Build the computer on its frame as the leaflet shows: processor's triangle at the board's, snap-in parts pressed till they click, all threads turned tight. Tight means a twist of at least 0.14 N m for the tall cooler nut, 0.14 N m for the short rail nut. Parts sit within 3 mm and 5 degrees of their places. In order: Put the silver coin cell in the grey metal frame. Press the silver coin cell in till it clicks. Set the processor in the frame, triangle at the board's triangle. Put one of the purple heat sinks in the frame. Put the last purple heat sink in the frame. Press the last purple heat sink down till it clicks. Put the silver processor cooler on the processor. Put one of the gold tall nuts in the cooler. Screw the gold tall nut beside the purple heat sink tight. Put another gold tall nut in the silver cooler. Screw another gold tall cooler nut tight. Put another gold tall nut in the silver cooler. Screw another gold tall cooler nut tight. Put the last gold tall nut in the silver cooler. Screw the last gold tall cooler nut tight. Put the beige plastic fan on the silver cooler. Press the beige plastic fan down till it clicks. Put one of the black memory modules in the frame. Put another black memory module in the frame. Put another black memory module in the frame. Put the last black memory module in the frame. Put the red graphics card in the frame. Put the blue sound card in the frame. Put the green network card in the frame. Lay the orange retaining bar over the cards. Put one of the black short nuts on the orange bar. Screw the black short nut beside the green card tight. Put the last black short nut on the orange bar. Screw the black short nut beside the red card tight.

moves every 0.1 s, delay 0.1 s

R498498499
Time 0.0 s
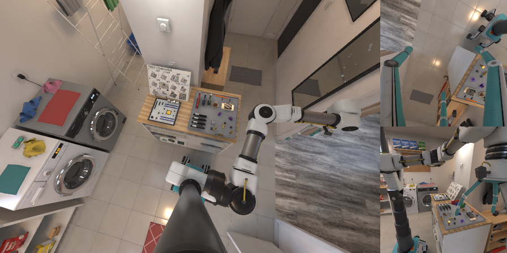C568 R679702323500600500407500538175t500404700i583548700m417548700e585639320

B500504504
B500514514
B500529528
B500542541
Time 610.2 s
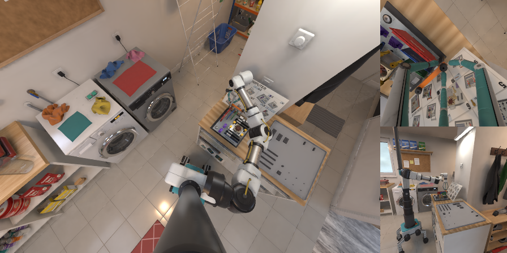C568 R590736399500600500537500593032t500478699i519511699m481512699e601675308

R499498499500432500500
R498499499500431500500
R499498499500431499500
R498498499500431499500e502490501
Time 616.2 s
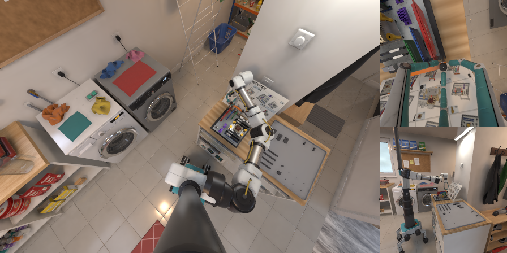C568 R590736399500600500485500599031t500478699i519511699m481511700e602673308

R499498499500431499500
R499498499499431500500
R499498499499431500500e501490500
R498499499500432500500
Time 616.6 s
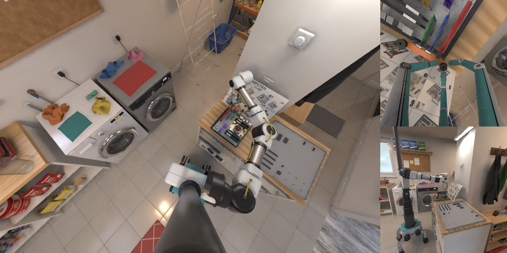C568 R590736399500600500417500556031t500478699i519511699m481511700e603670308

R499499499500431500500
R499499499500431500500
R499498499500431499500
R498498499500431499500e501492500
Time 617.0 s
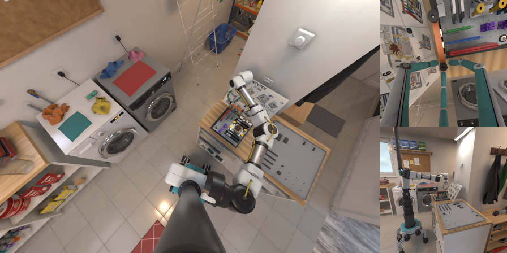C568 R590736399500600500403500476031t500478699i519511699m481511700e604668308

R498498499500431500500
R498498499500432500500t500502500i498499500m503498500
R498499499500432500500t500504500i496498500m505497500
R499499499500435500500t500504500
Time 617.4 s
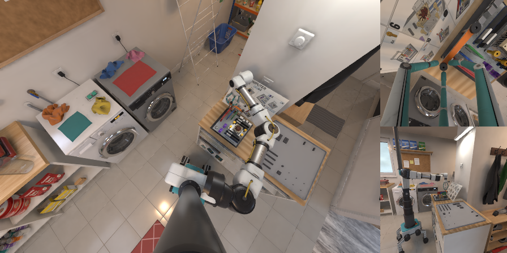C568 R590736399500600500452500412028t500479699i518510699m483510700e604665308

R499499499500454500500t500504500i496498500m505497500
R499499499500476500500t500504500i496498500m505497500
Rt500504500i496498500m501500499
Rt500500501i500499500m502499499
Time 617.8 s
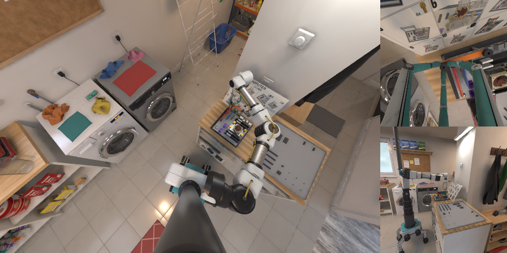C568 R590736399500600500501500400019t500484699i514508700m487507700e605665308

Rt500505498i493495497m509495497
R498499499500503500500t500510496i488492495m516491495
R499498499500521500500t500510496i487492495e499499501
R499498500501544500500
R499498500501560499500
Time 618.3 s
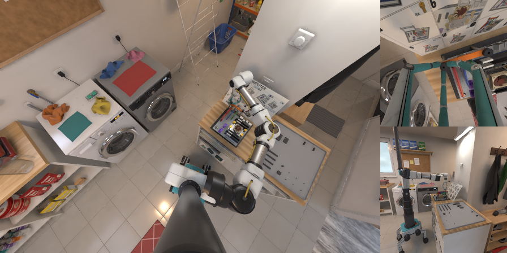C568 R590736399500600500495500400016t500485699i513507699m488507700e605665308

R499498499500567500500t500510497i485493495m514492494
R499498499500568500500t500511496i483492493m516490493e497503501
R499498499500569500500t500513495i481491492m518489492
R499498498500569500500i480490492m519489492
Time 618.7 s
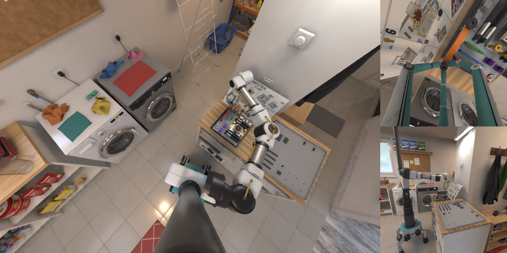C568 R590736399500600500427500431016t500486699i513507699m489507699e604666307

R499498498500569500500
R499498498500569500500
R498498498500569500500e496505502
R498498498500569500500
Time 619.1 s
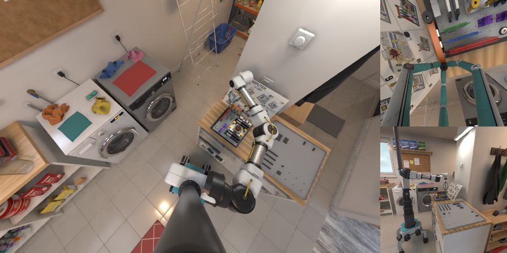C568 R590736399500600500400500508015t500486698i513507699m488506699e604668307

R498498498500569500500
R498498498500569500500
R497498498500569500500e496505501
R497498499500569500500
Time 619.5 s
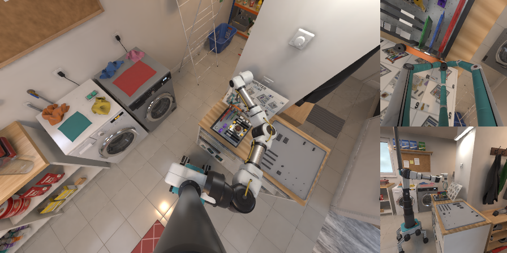C568 R590736399500600500439500579015t500486698i513507699m488506699e603671307

R497498499500569500500
R497498499500569500500
R497498499501569500500
R497498499501569500500e495508501
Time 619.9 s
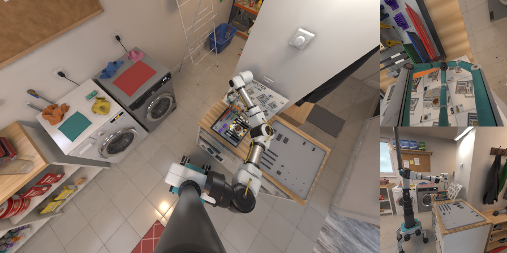C568 R590736399500600500518500598015t500486698i513507699m488506699e601673308

R497498499501569500500
R497498500500569500500i480491492m520490492
R497498500500569501500
R498498500501569500500e493508502
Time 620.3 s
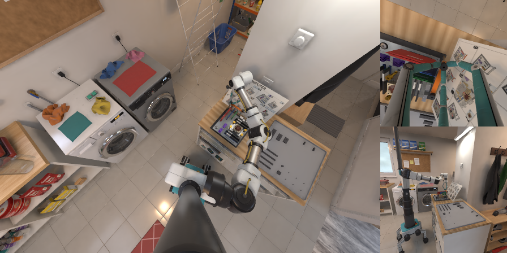C568 R590736399500600500585500553015t500486698i513508699m488506699e600677308

R498498500501569500500t500510497i484492494m516492494
R498498500501569500500t500504499i494497498m506497498
R498498500500564500500t500499500i501500500m499500500
R498498500500527500500t500499500m499500500e496502502
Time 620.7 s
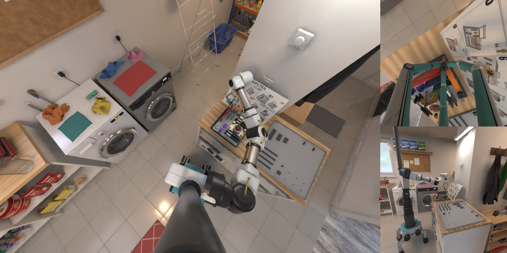C568 R590736399500600500596500472016t500486698i513508699m488507700e597680309

R498499500500482500500t500498500i501501500m499500500
R499498499500448499500t500498500i501501500m499501500
R499499499500435500500t500495500i504502500m496503500
R499498499500432500500i504502500m494505499e508487499
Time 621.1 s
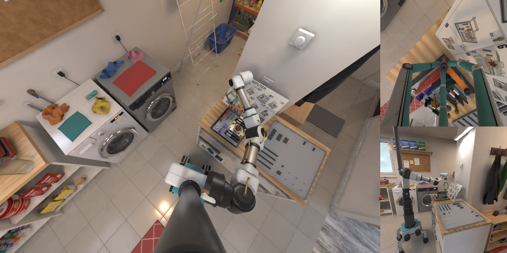C568 R590736399500600500596500471021t500483699i515509699m485507700e597680309

R499499499500432500500t500497501m496503500
R499498499500431500500t500498501
R499499499500431500500
R499498500500431500500
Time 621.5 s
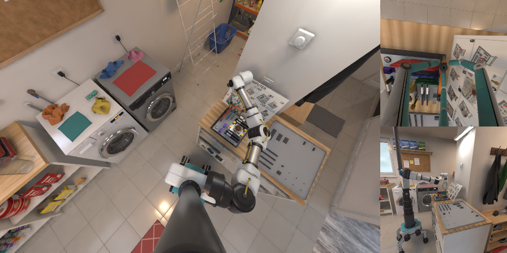C568 R590736399500600500586500551032t500478699i519511699m480512700e600676308

R499499499500431500500e505489500
R499498499500431500500
R499498499500432500500
R498499499500432500500
